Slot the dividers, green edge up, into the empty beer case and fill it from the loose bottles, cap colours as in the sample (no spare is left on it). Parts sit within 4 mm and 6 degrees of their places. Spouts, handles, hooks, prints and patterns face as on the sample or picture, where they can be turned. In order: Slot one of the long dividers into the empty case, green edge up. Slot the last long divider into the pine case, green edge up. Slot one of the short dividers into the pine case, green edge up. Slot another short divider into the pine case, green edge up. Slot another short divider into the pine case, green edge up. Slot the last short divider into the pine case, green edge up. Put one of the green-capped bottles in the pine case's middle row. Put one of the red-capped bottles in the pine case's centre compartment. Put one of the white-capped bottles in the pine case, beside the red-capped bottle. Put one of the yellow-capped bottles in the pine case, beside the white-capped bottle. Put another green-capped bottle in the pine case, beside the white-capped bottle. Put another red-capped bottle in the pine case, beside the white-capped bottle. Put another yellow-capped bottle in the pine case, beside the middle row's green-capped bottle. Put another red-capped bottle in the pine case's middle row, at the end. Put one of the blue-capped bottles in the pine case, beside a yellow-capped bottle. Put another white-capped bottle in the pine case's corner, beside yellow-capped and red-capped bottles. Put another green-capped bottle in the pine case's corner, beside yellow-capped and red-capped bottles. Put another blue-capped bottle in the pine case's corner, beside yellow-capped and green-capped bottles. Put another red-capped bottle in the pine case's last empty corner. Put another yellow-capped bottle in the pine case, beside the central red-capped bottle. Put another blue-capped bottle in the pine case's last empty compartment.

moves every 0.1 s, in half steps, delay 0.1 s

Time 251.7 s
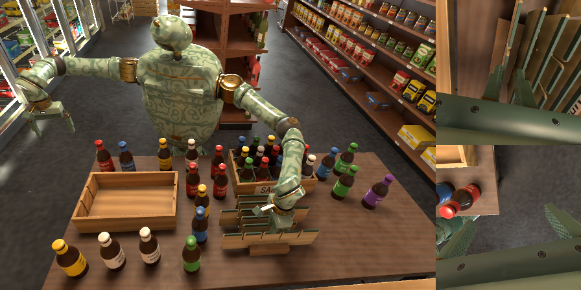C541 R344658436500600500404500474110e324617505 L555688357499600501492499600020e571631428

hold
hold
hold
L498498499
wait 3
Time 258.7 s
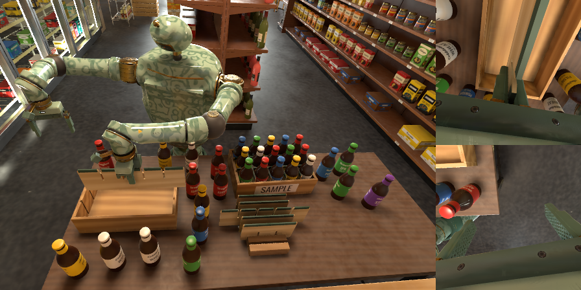C541 R344658436500600500404500474110e324617505 L428670387501600500493500600004e498617410

L452572513
L478560506
L494534501
hold
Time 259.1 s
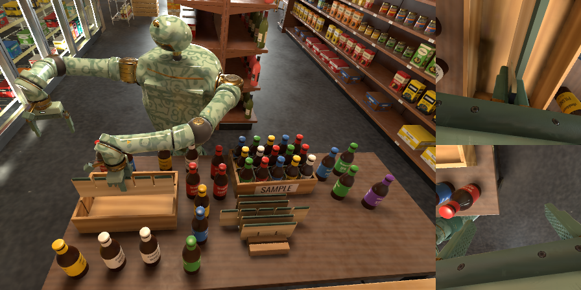C541 R344658436500600500404500474110e324617505 L419684389501600500493500600004e487627413

hold
hold
L503500490
L505498484499500502500
L503498490
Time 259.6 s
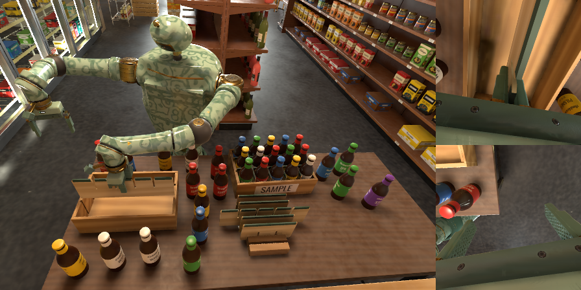C541 R344658436500600500404500474110e324617505 L419685388501600500493501600004e487628413

hold
hold
L500500500
L500504500
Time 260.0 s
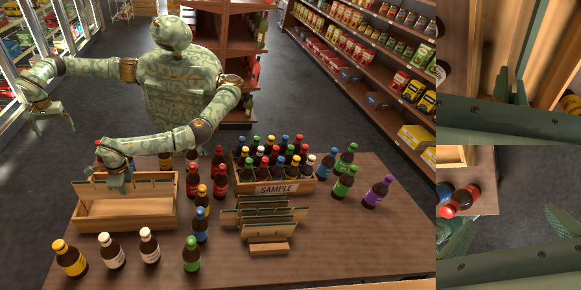C541 R344658436500600500404500474110e324617505 L420685387500600499493501600004e487628413

L502510501
L500516503
L500520500
L500522500
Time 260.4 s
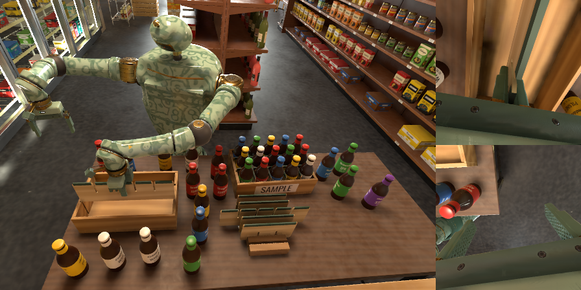C541 R344658436500600500403500474110e324617505 L419688387501600499494501600004e486630414

L502518501
hold
hold
hold
L506488499
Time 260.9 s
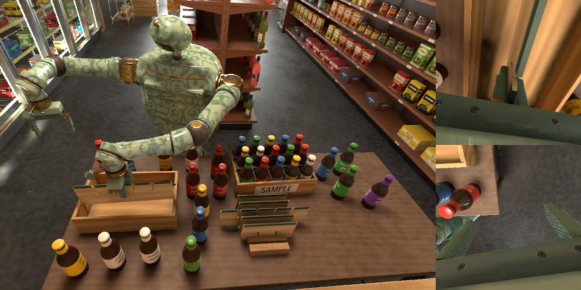C541 R344658436500600500403500474110e324617505 L419690387501600499494501600004e486631414

L506472499
L504462501
L500464503
L499476502
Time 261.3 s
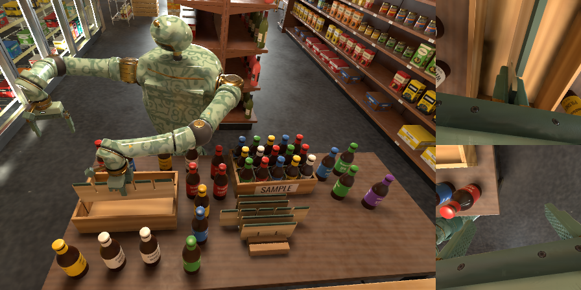C541 R344658436500600500404500474110e324617505 L420684387500600499493501600004e487627413

hold
hold
hold
L500508500499502504500
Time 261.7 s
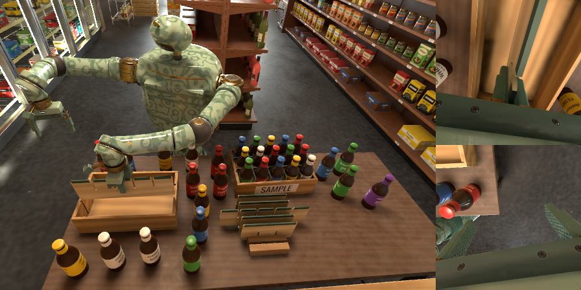C541 R344658436500600500404500474110e324617505 L419682387500600499493501600004e487627413

L500514500499502507500
L502510501
hold
L499498502499500502500
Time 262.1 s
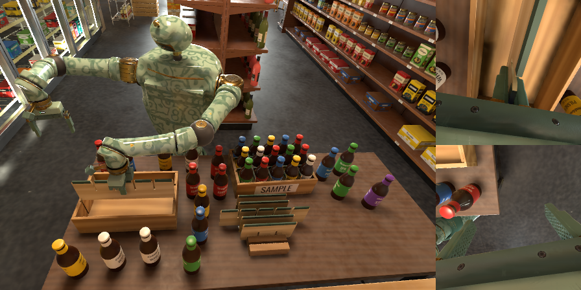C541 R344658436500600500404500474110e324617505 L419685387497600499494501600004e489629413

hold
hold
L502502501
L502506501
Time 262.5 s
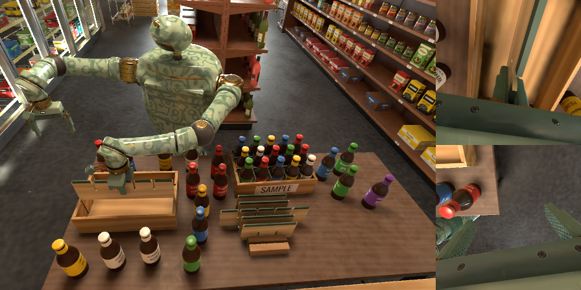C541 R344658436500600500404500474110e324617505 L419685387496600498494501600004e489629412

L500510500
L500514500
L502520501
L502522501
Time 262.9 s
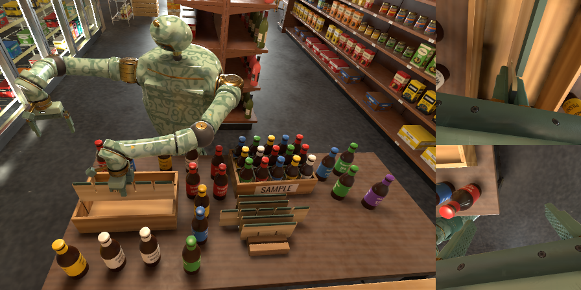C541 R344658436500600500404500474110e324617505 L419688387496600498494501600004e489630413

L502518501
hold
hold
hold
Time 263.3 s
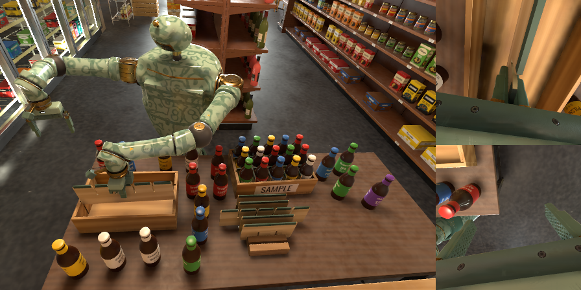C541 R344658436500600500403500474110e324617505 L419690387497600498494502600004e488631413

L506488502
L506472502
L504462501
L499464502
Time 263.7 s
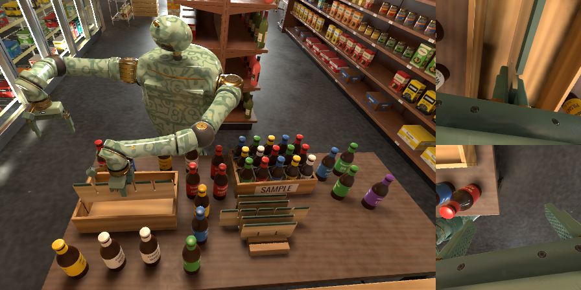C541 R344658436500600500404500474110e324617505 L420686387496600498494501600004e490630413

L499478502
hold
hold
hold
L500506500499500504500
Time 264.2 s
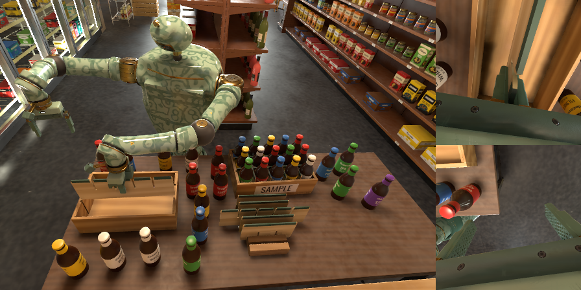C541 R344658436500600500404500474110e324617505 L419683387496600498494501600004e490628412

L497512500499500507500
L500510500
hold
hold
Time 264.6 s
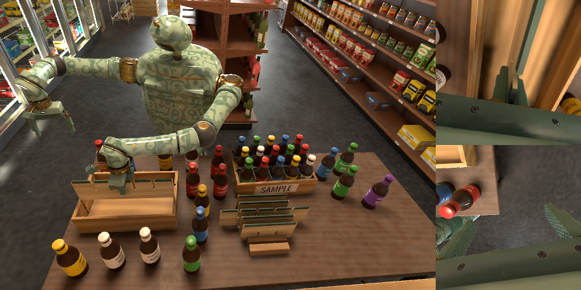C541 R344658436500600500404500474110e324617505 L419685387493600498494501600004e491629412

hold
L499502502
L499504502
L502510501
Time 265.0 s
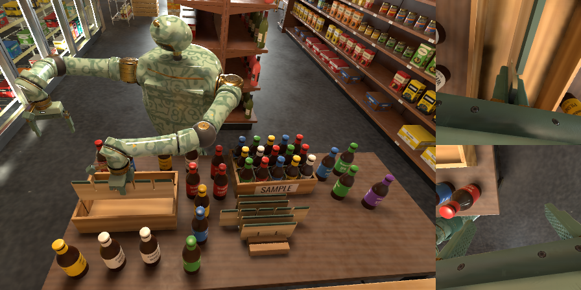C541 R344658436500600500404500474110e324617505 L419685387493600498494501600004e491630412

L502516501
L502520501
L500520500
L502516501500500503500
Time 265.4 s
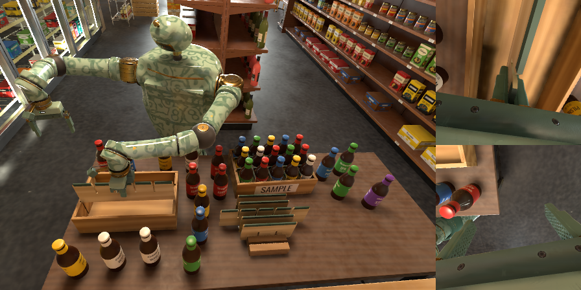C541 R344658436500600500403500474110e324617505 L419689387495600498494502600004e490632413

hold
hold
hold
L504490501
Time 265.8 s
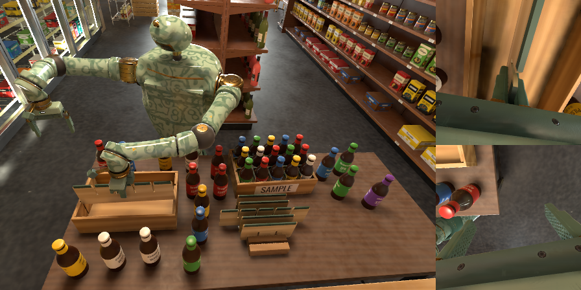C541 R344658436500600500403500474110e324617505 L418690387493600498494502600004e490632412

L504474501
L504462501
L500464503
L499478502
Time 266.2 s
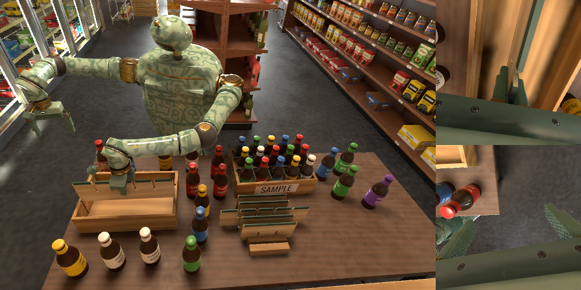C541 R344658436500600500404500474110e324617505 L419684387492600498494501600004e492629412

hold
hold
L500506500499500504500
L500512500499500507500
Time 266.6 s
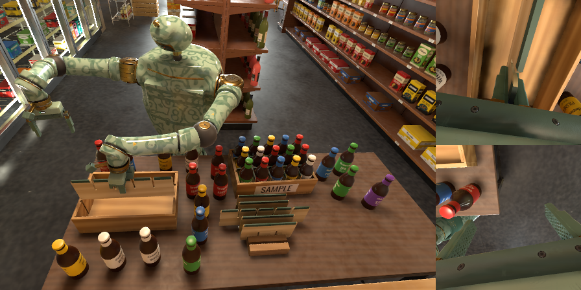C541 R344658436500600500404500474110e324617505 L419683387492600498494501600004e492629412

L500508500
hold
hold
hold
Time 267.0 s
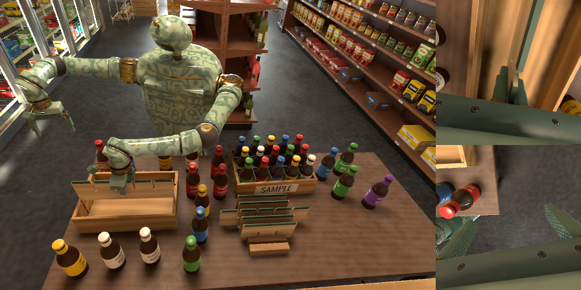C541 R344658436500600500404500474110e324617505 L419685387489599498494501600004e493631411

L502502501
L502506501
L502510501
L499516502
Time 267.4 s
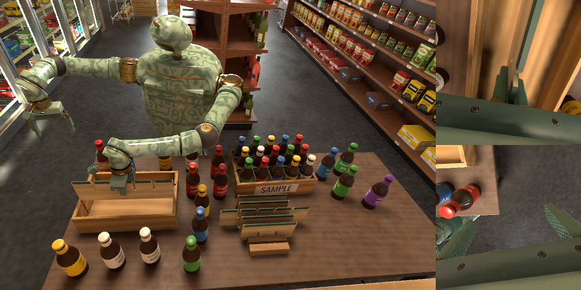C541 R344658436500600500404500474110e324617505 L419686387489599498494501600004e493631411

L499522502
L502522501
L502514501
hold
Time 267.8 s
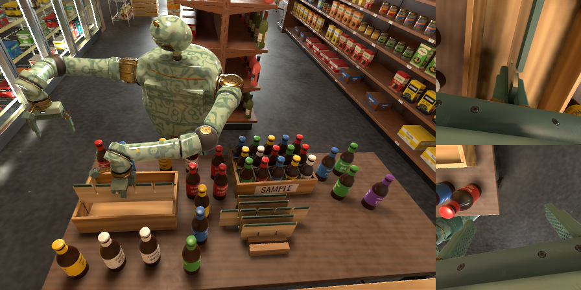C541 R344658436500600500404500474110e324617505 L418690387489599498494501600004e493634412

hold
hold
L502520501
L502544501
L502560501
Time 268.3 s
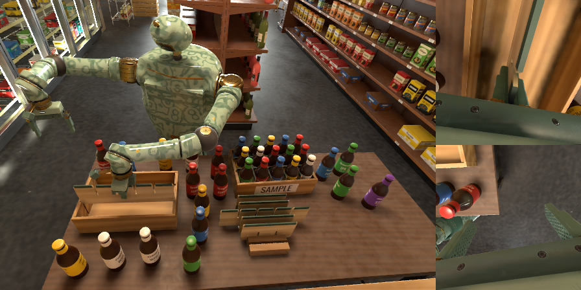C541 R344658436500600500404500474110e324617505 L418692387489599498494501600004e493635412

L502564501e495528509
L502560501
L502548501
L502530501
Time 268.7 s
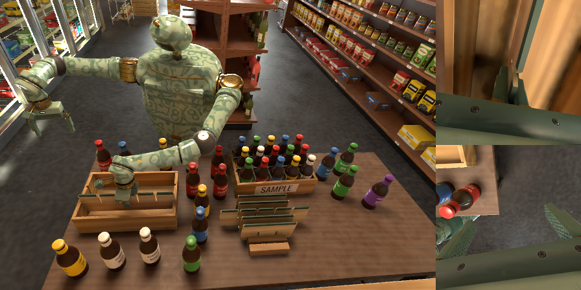C541 R344658436500600500404500474110e324617505 L419706387489599498495501600004e491642414

L502512501500500500516
hold
hold
hold
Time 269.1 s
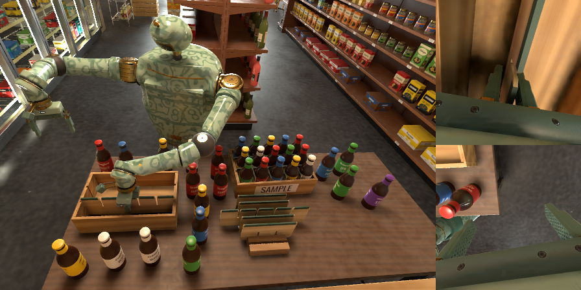C541 R344658436500600500404500474110e324617505 L419710387489599498494501600020e491644415

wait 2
L500470500
L500438500
L506412499
L514400501
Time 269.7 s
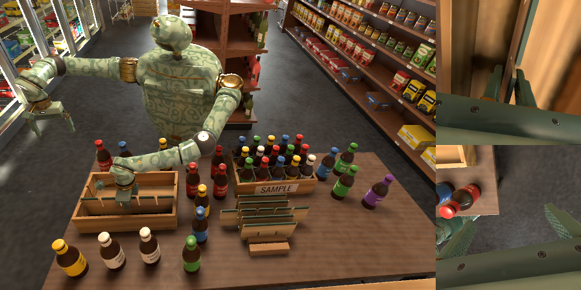C541 R344658436500600500404500474110e324617505 L419702387489599498494501600020e493638413

L542410498498500499500
L574430497500500497500
L598452495
L609466494502500497500
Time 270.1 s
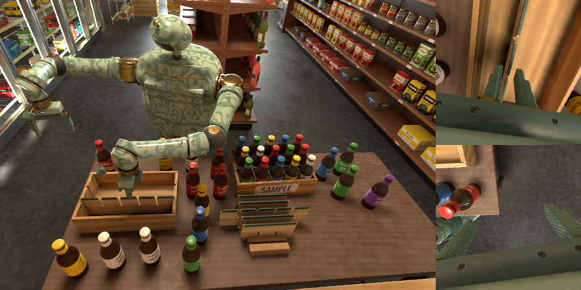C541 R344658436500600500404500474110e324617505 L430684386489599498494502600020e508629408

L613472495501500496500
L612474496501500496500
L612476496501500496500
L613476495502500494500
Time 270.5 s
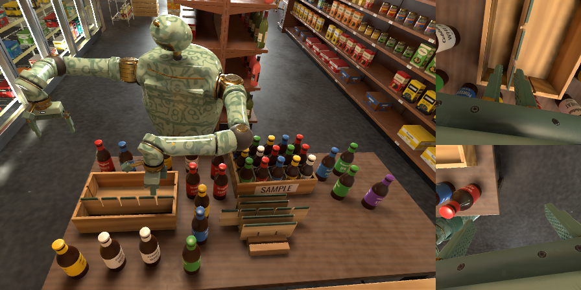C541 R344658436500600500404500474110e324617505 L451679385491600498494502600020e525626407

L613474495
L612474494502500497500
L612476496502500497500
L612478496501500496500
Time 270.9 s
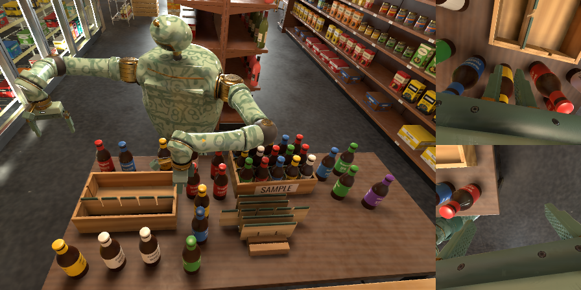C541 R344658436500600500404500474110e324617505 L475673384493600499493501600020e546623412

L613484495501500496500
L615496493501500496500
L613512495501500496500
L611526495501500496500
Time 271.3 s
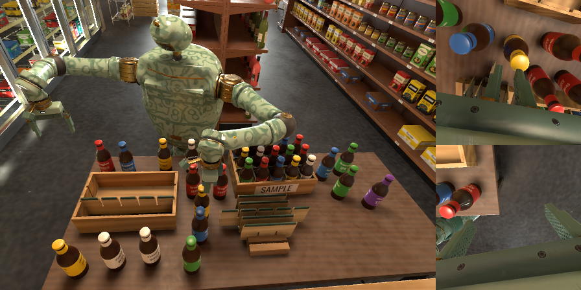C541 R344658436500600500404500474110e324617505 L502670383495600499493501600020e567623424

L608534496501498496500
L608538496501498496500
L608538496501500496500
L605538496
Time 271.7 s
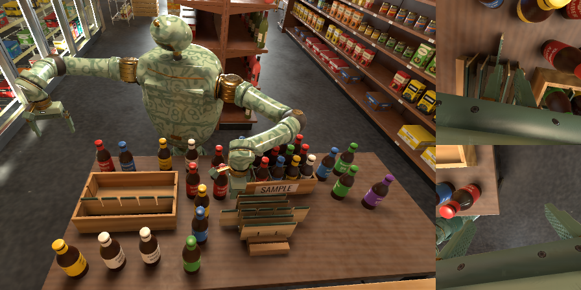C541 R344658436500600500404500474110e324617505 L523677382498600500493500600020e576625433

L605538496500500497500
L602536496500500497500
L586530497500498497500
L565522498500498497500
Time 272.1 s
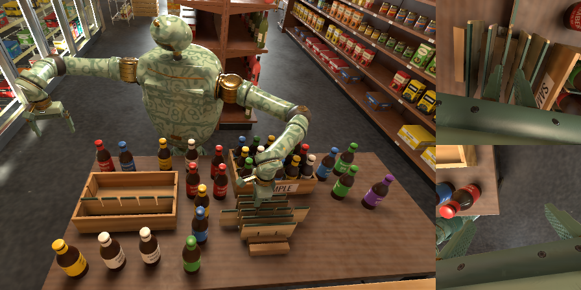C541 R344658436500600500404500474110e324617505 L546685381499600501493499600020e584627443

L534510499500500497500
hold
L500498500
hold
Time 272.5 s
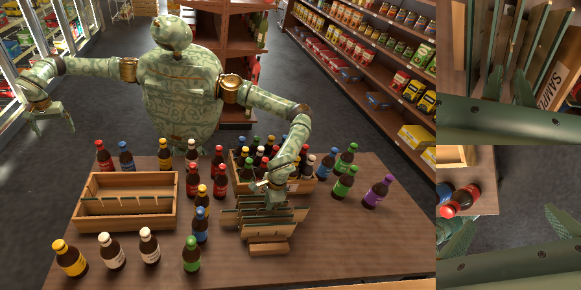C541 R344658436500600500403500474110e324617505 L555689381500600501492499600020e586627445

L500504500
L498522499
L498542499
L500562497
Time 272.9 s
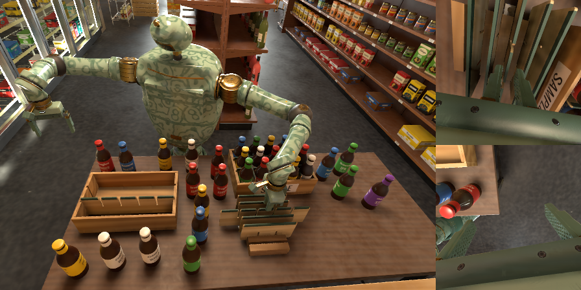C541 R344658436500600500404500474110e324617505 L555692380501600501493499600020e585628445

L500576500
L502570501e493514492
L502552501e495506493
L500528500
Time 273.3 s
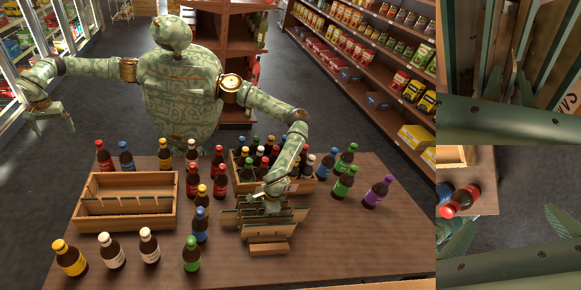C541 R344658436500600500404500474110e324617505 L555706380501600501493499600020e584631443

L500510500500500500480
L499504502
hold
hold
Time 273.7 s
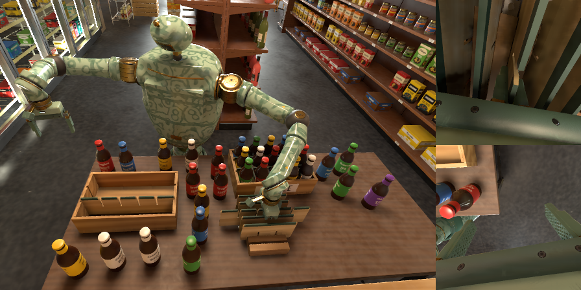C541 R344658436500600500404500474110e324617505 L555710380501600501493499600003e583632442

L499498502
L499478502
L500454500
L502436501
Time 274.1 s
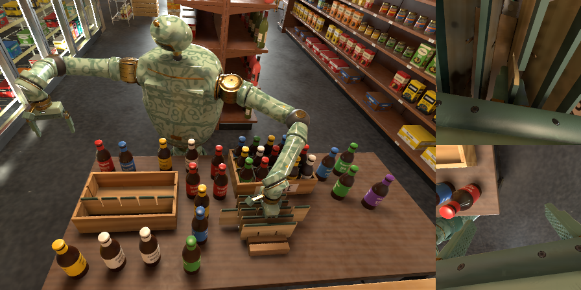C541 R344658436500600500404500474110e324617505 L555707380501600501493499600004e583631443

L502428501
L500424500500500500500
L500422500
L500430500
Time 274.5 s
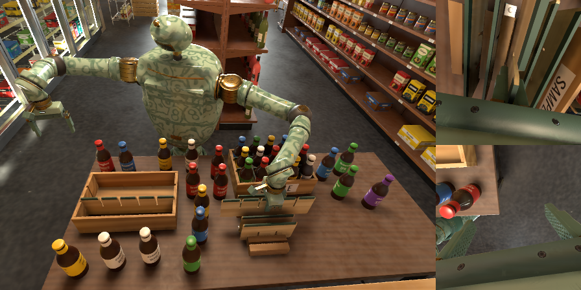C541 R344658436500600500404500474110e324617505 L555691380501600500492500600004e585628445

L499442502
L499466502
hold
hold
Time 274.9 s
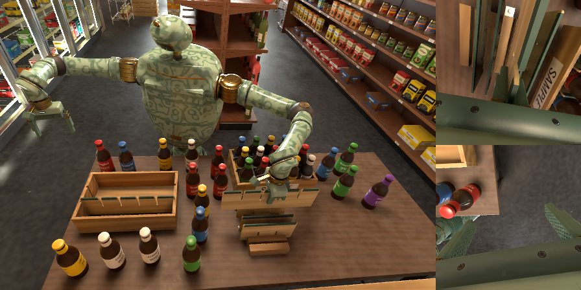C541 R344658436500600500404500474110e324617505 L555681380501600501492499600004e586625445

hold
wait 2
L485478503
L467454507
L451434510
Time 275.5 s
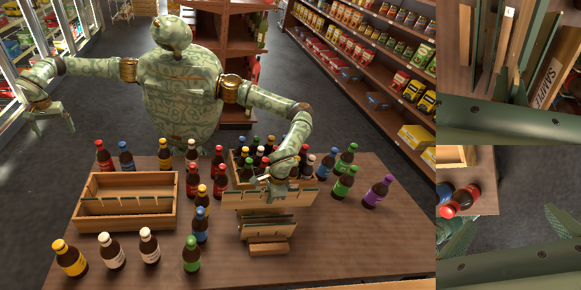C541 R344658436500600500404500474110e324617505 L554679380500600501492500600004e585625445

L437422512
L426426513
L416440516500502500500
L407464518
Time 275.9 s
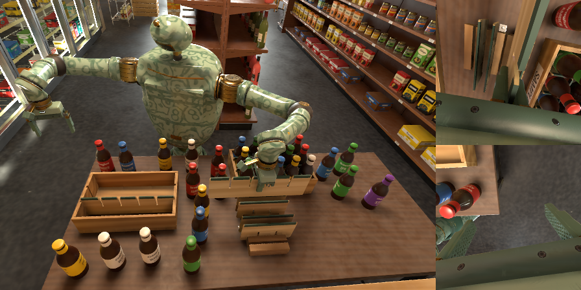C541 R344658436500600500404500474110e324617505 L540664383501600500492500600004e582622440

L398486519
L394496521e457484454
L394498521
L396498520
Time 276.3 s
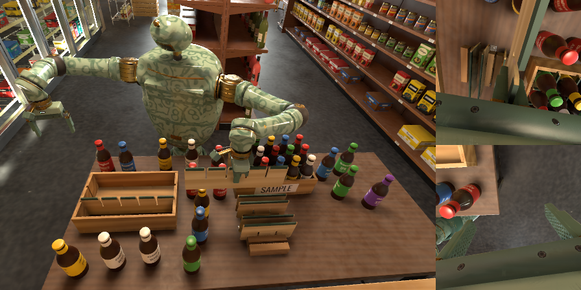C541 R344658436500600500404500474110e324617505 L519660387501600500493500600004e574618430

L396498520
L394500521
L396502520
L396508520
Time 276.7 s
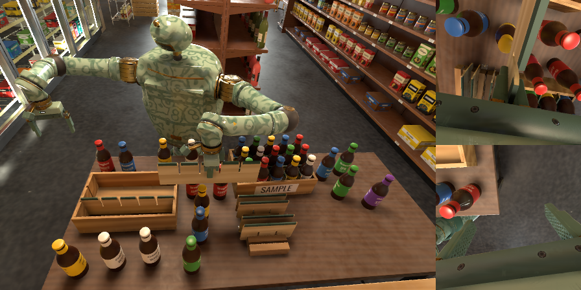C541 R344658436500600500404500474110e324617505 L493660391502600500493500600004e556615417

L397516521
L398522519
L398524519
L398526519
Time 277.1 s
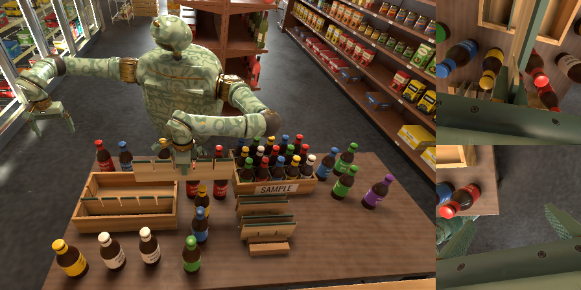C541 R344658436500600500404500474110e324617505 L473663395502600500493500600004e542614411

L398526519
L398526519
L398528519e402524495
L400528518
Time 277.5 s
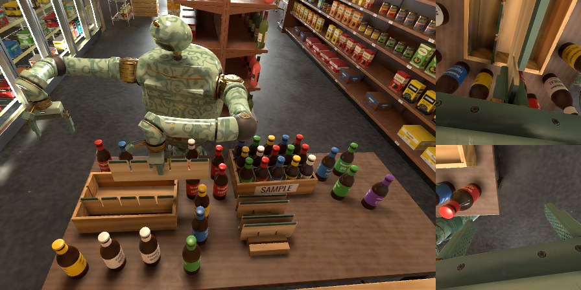C541 R344658436500600500404500474110e324617505 L451669399502600500493501600004e522616407

L400530518499502502500
L401534519
L410542518
L439548510
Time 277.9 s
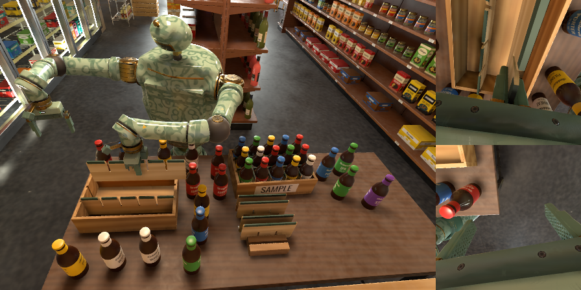C541 R344658436500600500404500474110e324617505 L429676403502600499494501600004e500621409

L471548505
L492530501
hold
hold
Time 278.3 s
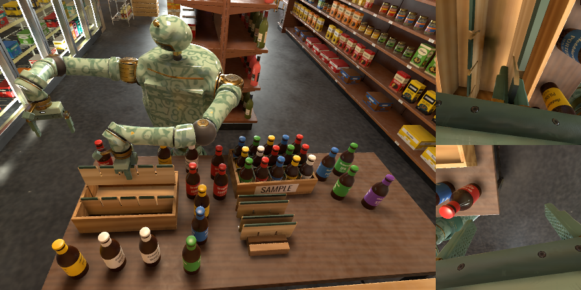C541 R344658436500600500404500474110e324617505 L420685405502600499494502600004e491627412

hold
L503502500
L503504500
L502510501
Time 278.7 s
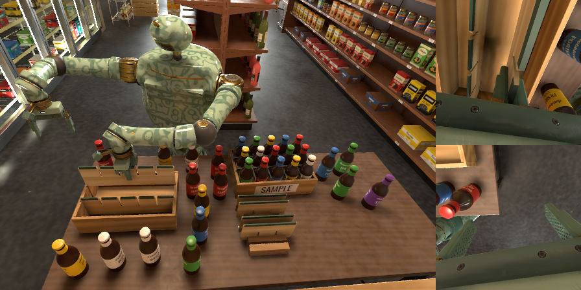C541 R344658436500600500404500474110e324617505 L420685404502600499494502600004e491628412

L500514500
L500520500
L502522501
L502514501
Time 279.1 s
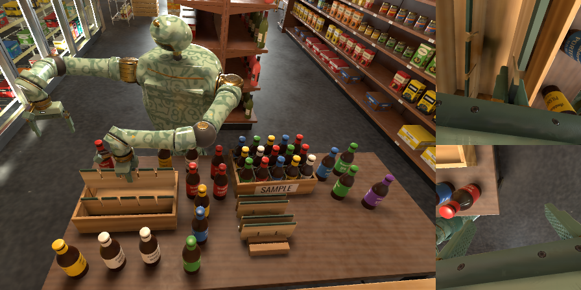C541 R344658436500600500404500474110e324617505 L420689404502600499494501600004e491630412

hold
hold
L500520500
L500544500
